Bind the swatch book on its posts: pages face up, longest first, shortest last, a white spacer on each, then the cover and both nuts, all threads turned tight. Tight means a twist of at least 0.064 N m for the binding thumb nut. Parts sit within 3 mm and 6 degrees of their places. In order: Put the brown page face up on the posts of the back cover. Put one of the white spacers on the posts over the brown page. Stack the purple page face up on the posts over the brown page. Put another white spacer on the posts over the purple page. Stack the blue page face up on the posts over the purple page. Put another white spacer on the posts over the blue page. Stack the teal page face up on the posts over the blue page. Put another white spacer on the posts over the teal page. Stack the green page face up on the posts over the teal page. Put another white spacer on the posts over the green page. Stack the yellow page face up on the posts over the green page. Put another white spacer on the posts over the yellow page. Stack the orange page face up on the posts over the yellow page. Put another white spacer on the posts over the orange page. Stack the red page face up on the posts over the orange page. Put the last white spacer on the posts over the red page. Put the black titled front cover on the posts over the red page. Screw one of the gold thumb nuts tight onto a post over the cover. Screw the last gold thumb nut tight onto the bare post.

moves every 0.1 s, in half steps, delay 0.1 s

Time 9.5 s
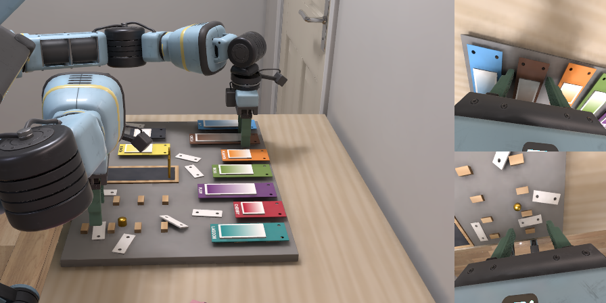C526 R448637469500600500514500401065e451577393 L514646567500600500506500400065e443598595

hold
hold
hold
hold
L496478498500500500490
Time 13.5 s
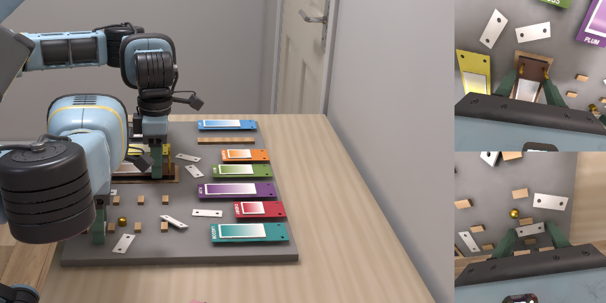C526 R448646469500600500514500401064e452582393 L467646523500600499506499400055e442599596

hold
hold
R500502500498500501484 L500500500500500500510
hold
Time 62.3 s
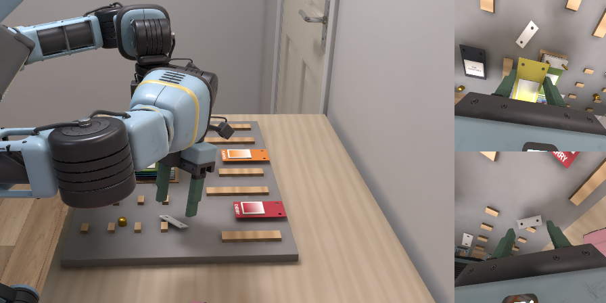C526 R482638476487598485575500434065e461583414 L466631530500600500507500400055e439588602

L508508445
L504508472
hold
hold
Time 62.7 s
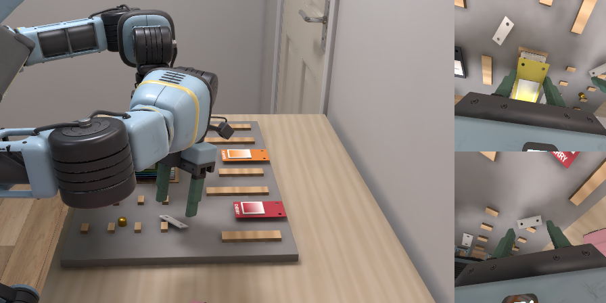C526 R482638476487598485575500434065e461583414 L467632523501600500507500400055e442588596

hold
R499510498 L502502499
R497520500502500499500 L502508499
R497526500 L500514500
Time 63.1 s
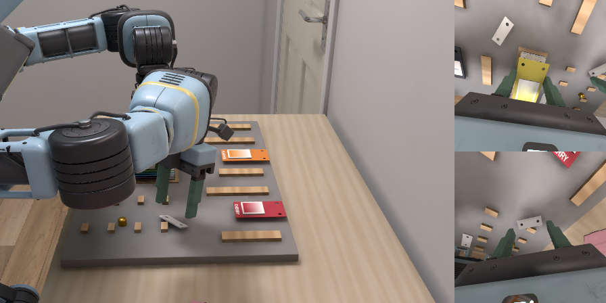C526 R481641476488598485575500434065e461584413 L468633523501600500507500400055e442589596

R497524500 L500516500
R496520498 L501522502
R499514498 L501526502
R499512498 L500524500
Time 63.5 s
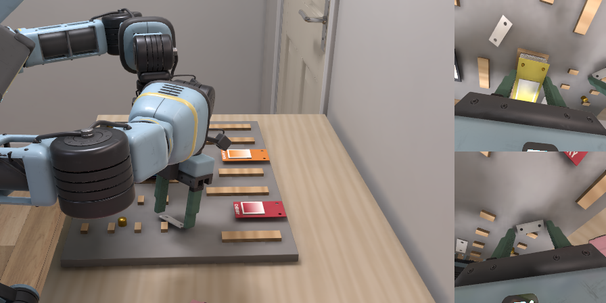C526 R481645476488598486576500434065e461587413 L468638523501600500507500400055e442591596

R499510498 L500520500
R499506498 L500512500
R500502500
hold
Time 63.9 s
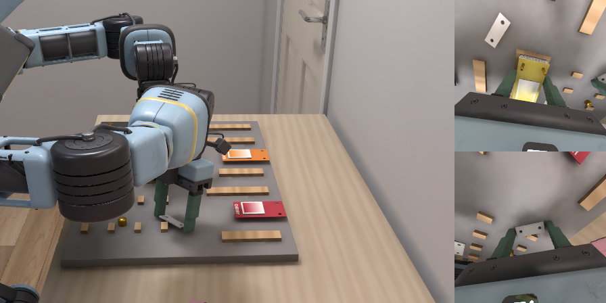C526 R481646476488598486575500434065e461587412 L468640523501600500507500400055e442593596

R500500500500500500483 L500502500500500500510
hold
L500500500
hold
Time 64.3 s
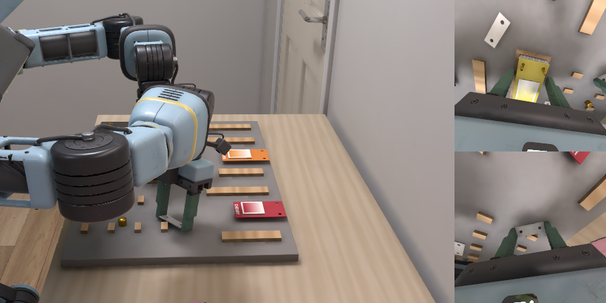C526 R481646476488598485575500434055e461587412 L468641523501600500507500400065e442593596

hold
hold
R500500500500500500490 L501474502
R500496500 L506448505
R500476503 L527438522
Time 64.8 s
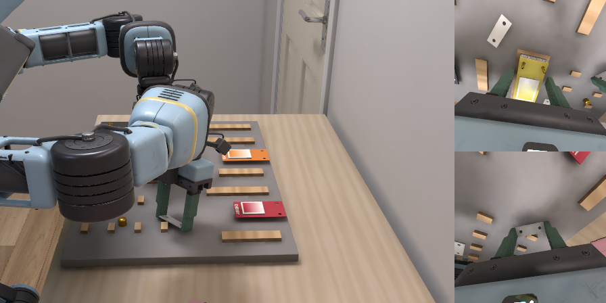C526 R481646476488598485576500434055e461587412 L468635523501600499507499400065e442590596

R498456514500504497500 L552444541
R495450546504524489500 L570470555e493480511
R490452579508544481500e503462540 L579496563
R488456593512552476500 L583510568
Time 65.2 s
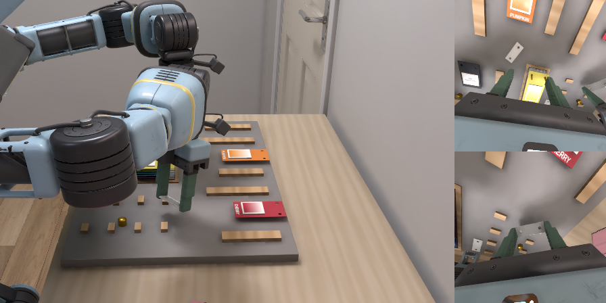C526 R479636485493599490563497422055e461581417 L482628534500600500507500400065e440586598

R489458597513552475500 L585512568
R489464597513552477500 L583516565
R490470599513552477500 L585514564
R489488597511546479500 L583514565503498500500
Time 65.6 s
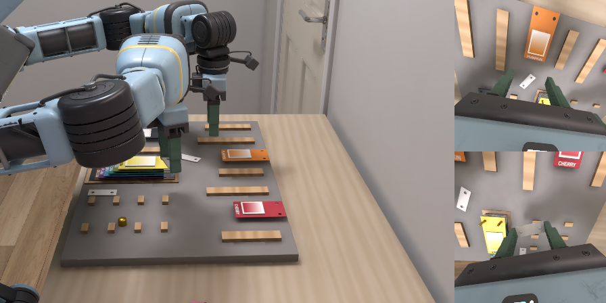C526 R477628507509600499527497404055e461574431 L501631549500600499507499400065e441588597

R487508591508536484500 L577514560
R491518570504524489500e495496565 L562512548
R494520545505514494500e496500544 L544508531
R497512522 L524502514
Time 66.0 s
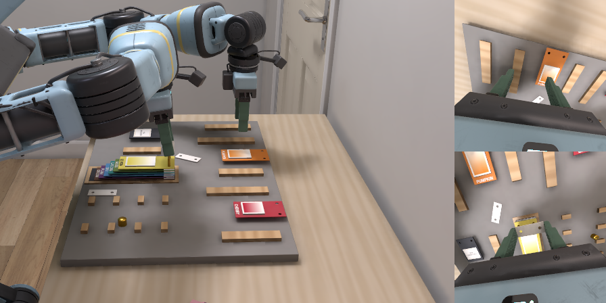C526 R475630522518598501508500400055e461573446 L514633560499600500508500400065e444589590

R499504506502502499500
hold
hold
R500506500499498496500
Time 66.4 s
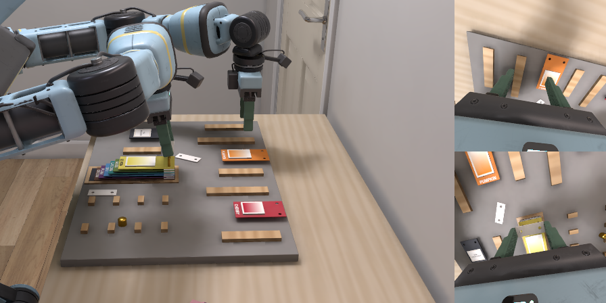C526 R475631523519598502507500400055e461573446 L515633560500600501508501400065e445589589

R499512498
R499516498499500496500
R500518500
R500520500
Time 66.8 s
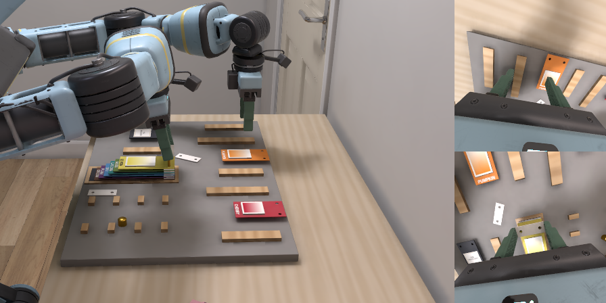C526 R475634523522598501507500400055e461574446 L515633560500600501508501400065e445589590

R500522500
R500524500
R500520500500500500510
R500512500
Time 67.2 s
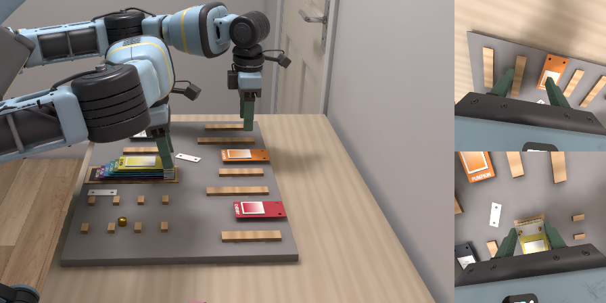C526 R475638523522598501507500400063e461577447 L515633560500600501508501400065e445589590

hold
hold
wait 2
R502472499 L502506483
R509444493 L505512464e507500477
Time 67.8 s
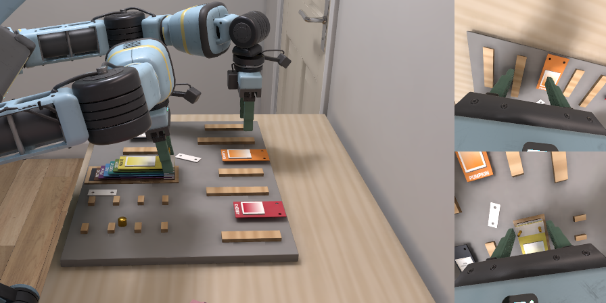C526 R475637523522598501507500400065e461576446 L515633559500600500508500400065e445589589

R532436476499500506500 L505518448498500501500e510502467
R557444459500500510500 L505520441
R577470446500500513500 L506520449
R586492438500500513500 L506512465
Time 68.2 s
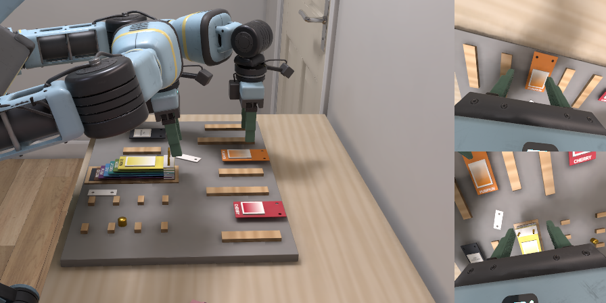C526 R484626517517598501507500400065e461573440 L516637548500600500508500400065e447590581

R587506435499500511500 L502506483
R587508435499500511500
R587510435499500511500
R586514438499498511500
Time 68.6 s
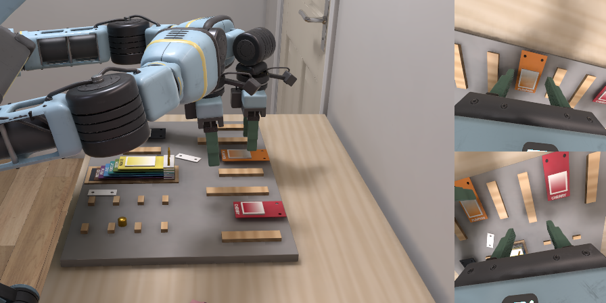C526 R503627502507600500507500400065e462578435 L517638545500600500508500400065e448591579

R585526440500498510500
R575538447499500506500
R557540459500500503500
R538532473
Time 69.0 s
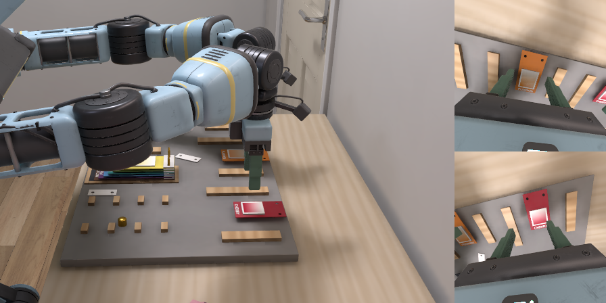C526 R520634489500600500508500400065e464584438 L517638545500600500508500400065e448591579

R520518487
R506506498499500498500
hold
hold
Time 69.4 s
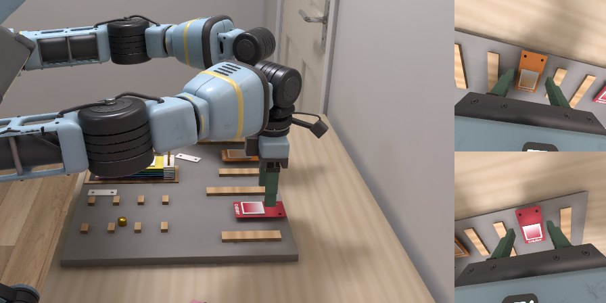C526 R523637487500600500508500400065e464586439 L517638545500600500508500400065e448590579

L502522499500502500500
L502540499
L500540500
L500528500
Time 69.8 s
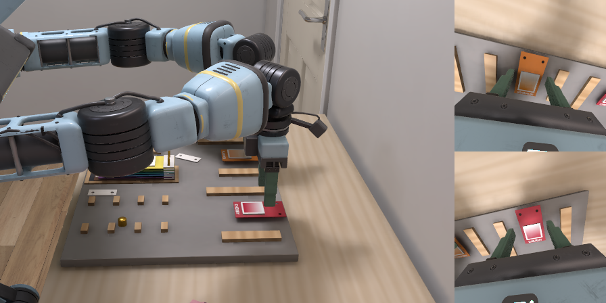C526 R523637487500600500508500400065e464586439 L517644545500600500507500400065e448594580

R500498500 L500514500
hold
hold
L500500500500500500483
